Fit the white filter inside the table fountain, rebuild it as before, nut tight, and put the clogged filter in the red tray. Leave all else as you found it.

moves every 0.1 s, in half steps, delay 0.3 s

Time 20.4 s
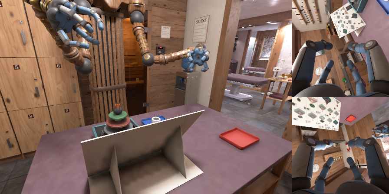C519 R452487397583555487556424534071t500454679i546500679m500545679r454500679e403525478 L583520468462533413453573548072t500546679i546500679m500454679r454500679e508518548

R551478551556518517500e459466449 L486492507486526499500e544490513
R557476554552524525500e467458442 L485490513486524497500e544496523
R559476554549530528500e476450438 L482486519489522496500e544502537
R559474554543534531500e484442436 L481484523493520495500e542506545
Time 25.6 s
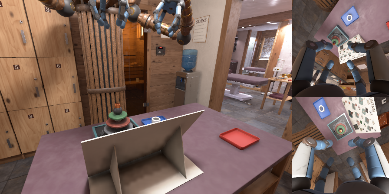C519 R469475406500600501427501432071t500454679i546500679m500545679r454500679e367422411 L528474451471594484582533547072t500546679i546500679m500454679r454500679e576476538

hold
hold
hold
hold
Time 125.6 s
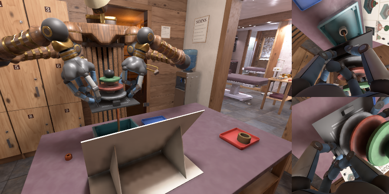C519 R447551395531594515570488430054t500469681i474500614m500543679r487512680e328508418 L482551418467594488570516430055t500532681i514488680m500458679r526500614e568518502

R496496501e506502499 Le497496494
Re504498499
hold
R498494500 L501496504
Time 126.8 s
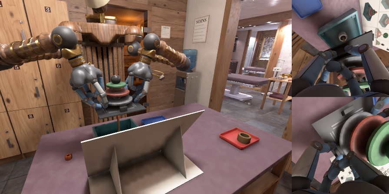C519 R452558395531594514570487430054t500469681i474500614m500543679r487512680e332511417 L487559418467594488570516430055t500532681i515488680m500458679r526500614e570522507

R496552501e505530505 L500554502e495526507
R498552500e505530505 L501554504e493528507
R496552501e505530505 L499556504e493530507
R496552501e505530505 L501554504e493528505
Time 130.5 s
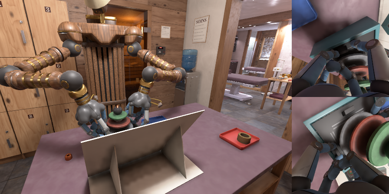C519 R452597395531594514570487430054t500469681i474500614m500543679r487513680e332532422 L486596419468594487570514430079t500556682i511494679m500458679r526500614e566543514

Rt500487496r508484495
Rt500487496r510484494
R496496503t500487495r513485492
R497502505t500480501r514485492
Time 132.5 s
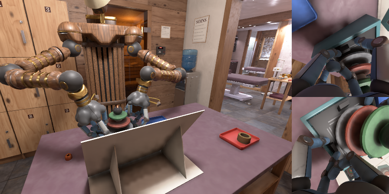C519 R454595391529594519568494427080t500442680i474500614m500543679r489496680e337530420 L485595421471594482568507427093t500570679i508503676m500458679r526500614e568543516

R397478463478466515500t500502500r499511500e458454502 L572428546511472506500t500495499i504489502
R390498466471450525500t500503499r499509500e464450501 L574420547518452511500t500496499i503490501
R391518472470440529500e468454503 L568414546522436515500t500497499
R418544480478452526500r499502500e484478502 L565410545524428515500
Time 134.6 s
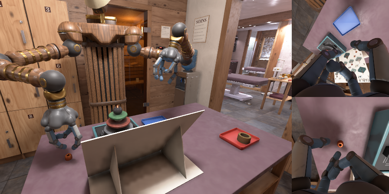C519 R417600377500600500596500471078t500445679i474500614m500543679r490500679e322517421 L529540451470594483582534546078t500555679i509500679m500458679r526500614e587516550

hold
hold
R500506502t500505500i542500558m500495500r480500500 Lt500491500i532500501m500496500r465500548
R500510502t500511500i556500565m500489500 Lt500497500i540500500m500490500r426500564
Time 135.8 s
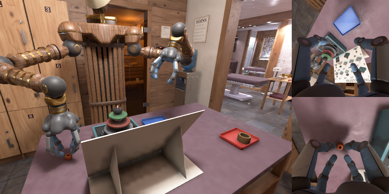C519 R417606377500600500596500471043t500468679i529500678m500530679r471500679e323521422 L528540450470594483582534546123t500572679i571500679m500429679r430500679e587516550

R498514502t500518492i480500487m500480487r520500488 Lt500517500i518500500m500482500r482500500
R498514502t500495503i510500505m500510505r490500505e506506499 Lt500518499i518500499m500483499r482500499
R498510502t500489507i518500509m500518509e508502497 Lt500511499i513500499m500487499r487500499
R498508502e506504499 Lt500506500
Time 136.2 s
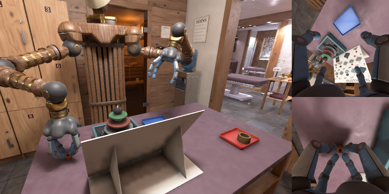C519 R417611377500600500596500471020t500476674i517500673m500516673r483500673e324523422 L528540450470594483582534546169t500595679i594500680m500406680r406500679e587516550

R498516502i513501505m500509503e510508499
R498510500i504500501
Ri501500500
hold
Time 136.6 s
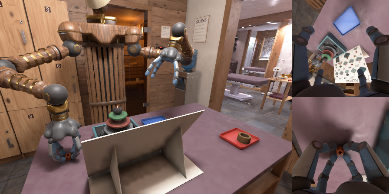C519 R417613377500600500596500471038t500470679i528500678m500528678r472500679e324524422 L528539450470594483582534546196t500610679i610500678m500390678r390500678e587516550

hold
Rt500506499i495500500m500495500r505500500
Ri490500500m500490500
Rt500506500i495500500m500495500r506500500
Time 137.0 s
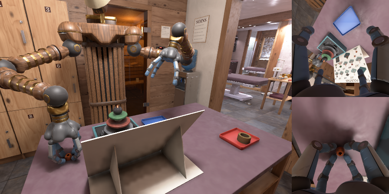C519 R417614377500600500596500471041t500470679i530500679m500530679r470500679e324525422 L528540450470594483582534546196t500610679i610500679m500390678r390500678e587516550

R498500500500498500500t500504501i494500500m500494500r506500500
Rt500500499i499500499m500499499r503500499
Rt500506496i489500495m500489495r509500495
Rt500512493i480500489m500481489r517500490
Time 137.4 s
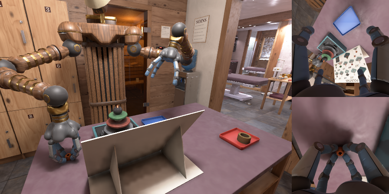C519 R417614377500600500596500471028t500476679i524500679m500524679r476500679e324525422 L528540450470594483582534546196t500610679i610500679m500390678r390500678e587516550

R500496502t500514493i479500488m500479488r519500489
R500482502t500513493
R498466502500498500500m500481490
R501442504500494500500
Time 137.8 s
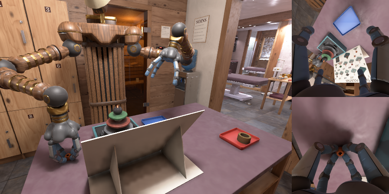C519 R416615377500600500596500471024t500477678i522500679m500521678r478500678e324525422 L528540450470594483582534546196t500610679i610500679m500390678r390500678e587516550

R507420509500486500500t500513493i479500488m500480489r519500489
R518402513500468500500t500515491i476500486m500477486r522500487e510444484
R527392518502450500500t500517490i473500484m500474484r525500485e517434481
R536384521502440500500t500518490i472500483m500473483r526500484e524436482
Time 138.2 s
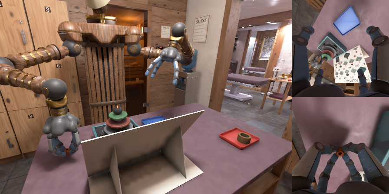C519 R417605377500600500597500475024t500478678i522500678m500521678r478500678e323521422 L528540450470594483582534546196t500610679i610500679m500390678r390500678e587516550

R538382523500434500500e528436484
R538384523500428502500e532436485
R542390526502422502500e540440484
R549406531502410500500e548452485
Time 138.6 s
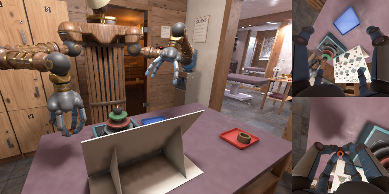C519 R424581381500600500599500514023t500478678i521500678m500521678r478500678e325508419 L528539450470594483582534546196t500610679i610500679m500390678r390500678e587516550

R556426534500398500500e551466486
R558450534500394500500e558480485
R558474534500396500500e555492488
R556492534500398500500e553498490
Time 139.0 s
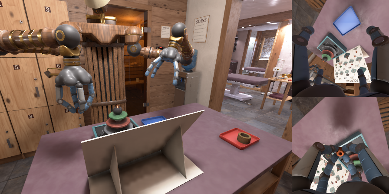C519 R434558387500600500570500572023t500478678i522500678m501521678r478500678e332494416 L528540450470594483582534546196t500610679i610500679m500390678r390500678e587516550

R554498534500398500500e557510489
R553496532500398500500e555508492
R553498532500400500500e555504492 Le499498496
R554498534500400500500i472501483r525499485e556508494
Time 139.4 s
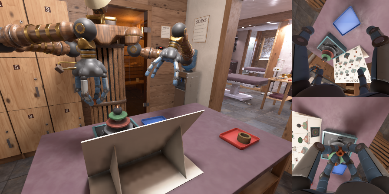C519 R448554394500600500496500600023t500478678i522500678m501521678r478500678e344491413 L529540450470594483582534546196t500610679i610500679m500390678r390500678e587516549

R554494534500400498500e556502496
R547502531500406498500e550508496
R542500526500416498500e546508499
R529508520500442498500e532512499
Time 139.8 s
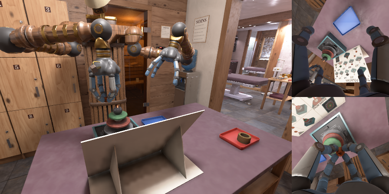C519 R460553401499600500426500568023t500478678i521500678m501521678r478500678e356492412 L529539450470594483582534546196t500610679i610500679m500390679r390500678e587515550

R512522510500472500500e516520500
R503514504500490500500e512508500 L496496501
hold
hold
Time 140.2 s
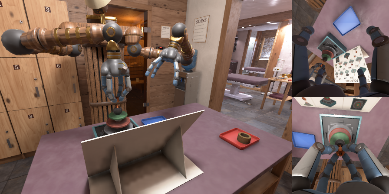C519 R469555406500600500402500520023t500478678i521500678m500521678r478500678e364494411 L529539450470594483582534546196t500610679i610500679m500390679r390500678e587516550

R496496503
hold
hold
hold
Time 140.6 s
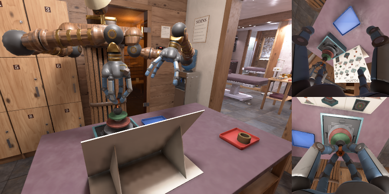C519 R469557406500600500402500518023t500478678i521500678m500521678r478500678e365494411 L529540450470594483582534546196t500610679i610500679m500390679r390500678e587516549

R496500501
hold
R496498501
hold
Ri472502482r525498485
R496500503
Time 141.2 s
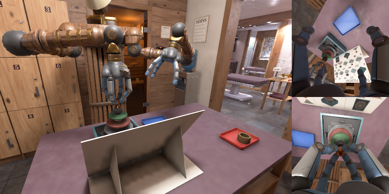C519 R469557406500600500402500518023t500478678i521500678m500521678r478500678e365494411 L529540450470594483582534546196t500610679i610500679m500390679r390500678e587516549

R496506501
R496510501
R496512501
R496514503
R498512502
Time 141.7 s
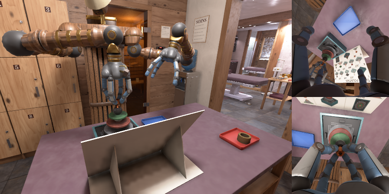C519 R469558406500600500402500518023t500478678i521500678m500521678r478500678e365495411 L529540450470594483582534546196t500610679i610500679m500390679r390500678e587516549

R498508500
hold
R496502503500510498500
R498502502500546498500e502504500
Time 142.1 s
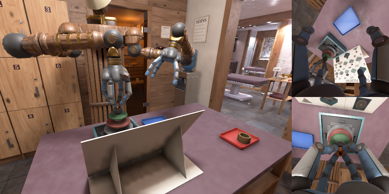C519 R469561406500600500402500518023t500478678i521500678m500521678r478499678e365497411 L529540450470594483582534546196t500610679i610500679m500390679r390500678e587516549

R498502502500578500500
R498502502500590500500e508500501
R498502502500592500500
R498502502500592500500e502504500
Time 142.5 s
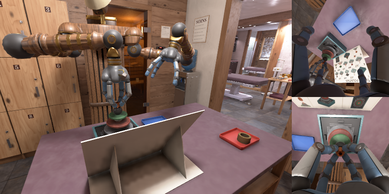C519 R469561406500600500406500533023t500478678i521500678m500521678r478500678e364497411 L528540450470594483582534546196t500610679i610500679m500390679r390500678e587516549

R498502500500592500500e504500499 Le499500496
R498502500500592500500
R498502500500592500500e502506500
R498502500500592498500e502500500 Le499498494
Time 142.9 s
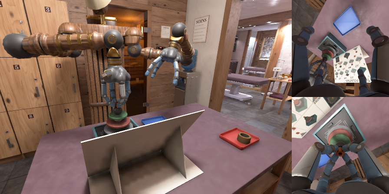C519 R469562406500600500449500586023t500478678i521500678m500521678r478500678e365497411 L529540450470594483582534546196t500610679i610500679m500390679r390500678e587516549

R498502500500592498500
R496502501500592500500e502504500
R498502500500592500500
R498502500500592500500e504500499 Le499500494
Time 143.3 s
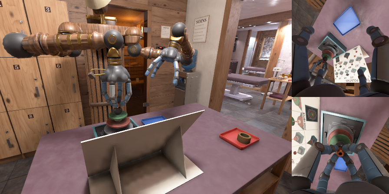C519 R469562406500600500509500600023t500478678i521500678m501521678r478500678e365497411 L529540450470594483582534546196t500610679i610500679m500390679r390500678e587516549

R496502501500592500500
R496502501500592500500e502504500
R496502501500592498500e502500500 Le499498494
R496502501500592498500
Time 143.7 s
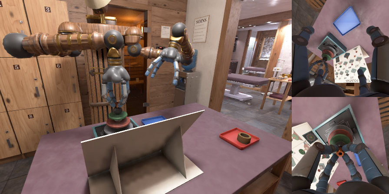C519 R469562406500600500577500563023t500478678i521500678m501521678r478500678e365497411 L528540451470594483582534546196t500610679i610500679m500390679r390500678e587515550

R496502501502590500500e502504500
R496502501502590500500 Le499504494
R496502503500592500500t501518489i473501483m498474484e502500500
R496502503500592500500 Le499506492
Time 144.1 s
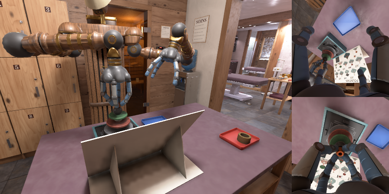C519 R469562406500600500600500506023t500478678i521500678m501521678r478500678e365497411 L529540450470594483582534546196t500610679i610500679m500390679r390500678e587515550

R496502503500590500500e502500500
R496500503500590500500
R496502503500592500500t501517490i473503484m496474485r524496486e506496501
R496500503500592500500
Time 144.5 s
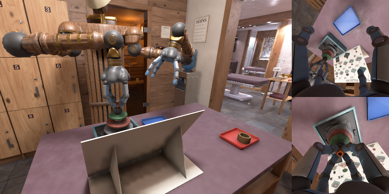C519 R469562406500600500580500440022t500478677i521499677m502520677r479501678e365496411 L529539450470594483582534546196t500610679i610500679m500390679r390500678e587515549

R496500503500590500500
R496500503502590498500e502500500
R496500503502590498500
R496502503500590500500t501517490i474504484e502502500
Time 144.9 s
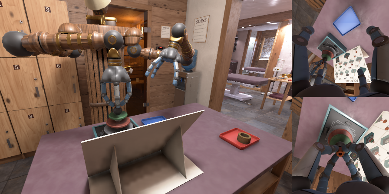C519 R469562406500600500512500401022t500479677i520499677m502521678r479501678e365495411 L529540451470594483582534546196t500610679i610500679m500390679r390500678e587516549

R497500505500580500500
R497500505500544500500
R496500503500512500500
Rt501517490m495474485r524495486
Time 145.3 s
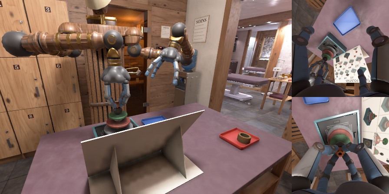C519 R469562406500600500453500412022t500479677i520499677m501520678r478501678e365495411 L528540450470594483582534546196t500610679i610500679m500390679r390500678e587516549

hold
Rt501512493i482503490m497482490r516497491
Rt500503499i496501498m500496498r504500498
R496498503t500499500i501500500m501500500r500501500
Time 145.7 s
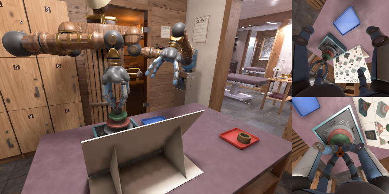C519 R469562406500600500429500429022t500479677i520499677m501521678r478500678e365495411 L529540450470594483582534546196t500610679i610500679m500390679r390500678e587515550

R496496503t500499500i501500500m501501500r499501500
R496496503500486500500t500498500i501500500m500501500r498500500
R496496503500450500500t500498499i501500499m500502499r498500499
R496498503500418500500t500498499i502499499m500502499r498500499e500506500
R496498501500408500500r498500500
R496498501500408500500t500501500e502502500
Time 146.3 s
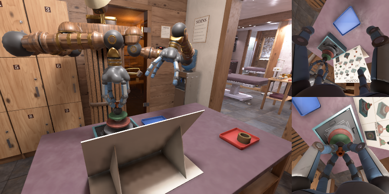C519 R469562406500600500433500426027t500476678i523500678m501523679r476500678e365495411 L529540450470594483582534546196t500610679i610500679m500390679r390500678e587515550

R498498502500408500500t500499501i502500501m500502501r498500501
R498498502500410500500t500498501i503501501m500503501r498500501e506500499 Le501500496
R498500502500410500500
R496498501500408500500t500498501m499502501r498500501e502504500
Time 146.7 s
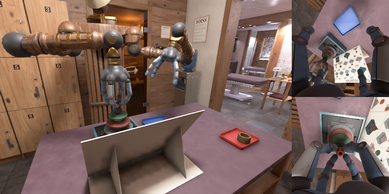C519 R469562406500600500493500400031t500475677i525499677m501525678r474500678e364496411 L528540450470594483582534546196t500610679i610500679m500390679r390500678e587515550

R496496501500408500500
R496500503500410500500e508500501
R498500502500410500500
R498498500500410500500
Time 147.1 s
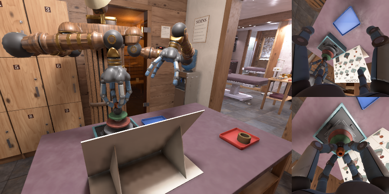C519 R469561406500600500560500420035t500473678i528500678m501528679r473500679e364496411 L529540450470594483582534546196t500610679i610500679m500390679r390500678e587515550

R498498500500410500500e510500500
R496498503500410500500
R496498503498410500500e506502499
R496500501498408500500
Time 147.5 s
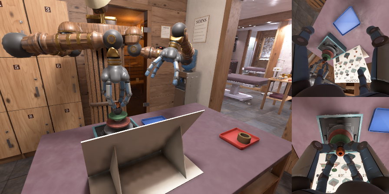C519 R469562406500600500598500478037t500472679i528500678m500528679r472500679e364497411 L529540450470594483582534546196t500610679i610500679m500390679r390500678e587515550

R498498502500408500500e508502499
R498498502500410500500
R498498500500410500500e504502499
R496500503500410500500
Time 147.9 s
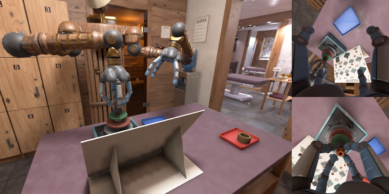C519 R469562406500600500588500547037t500472679i528500678m500528679r472500679e365497411 L528540450470594483582534546196t500610679i610500679m500390679r390500678e587514550

R496498503500410500500e504500499
R496498503500410500500
R496498501498410500500e504502499
R498500500500408500500
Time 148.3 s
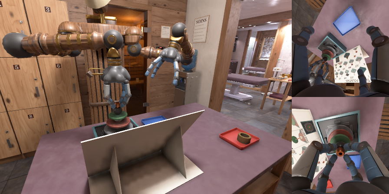C519 R469562406500600500537500593037t500472679i528500678m500528679r472500679e365497411 L529540450470594483582534546196t500610679i610500679m500390679r390500678e587515550

R498498500500408500500e502502500
R496498503500410498500
R496498503500410498500e502500498
R496498503500410500500
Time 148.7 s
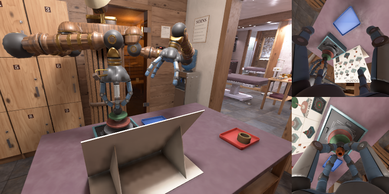C519 R469562406499600500467500594037t500472679i528500678m500528679r472500679e365497411 L529540450470594483582534546196t500610679i610500679m500390679r390500678e587515550

R498498500500410500500e506502499
R498500500500424500500
R496498503500460500500
R496498503
